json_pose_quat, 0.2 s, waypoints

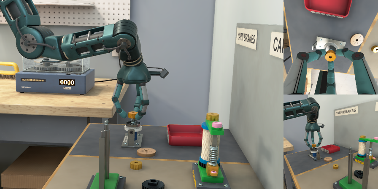R 472 -187 89, 0 0 -100, -68 -74 1, 34, tips 0 -25 153, 22 13 152, -22 13 152. Camera 105 -1197 365, 36 91 -20, 93 -36 3
{"arm": {"position": [0.472, -0.187, 0.089], "rotation": [0.002, 0.932, -0.362, -0.001], "gripper": 0.034, "thumb": [0.000, -0.025, 0.153], "index": [0.022, 0.013, 0.152], "middle": [-0.022, 0.013, 0.152]}}

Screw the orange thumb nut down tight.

{"arm": {"position": [0.473, -0.188, 0.090], "rotation": [0.003, 0.991, -0.130, -0.001], "gripper": 0.025, "thumb": [0.000, -0.020, 0.153], "index": [0.018, 0.011, 0.152], "middle": [-0.018, 0.011, 0.152]}}
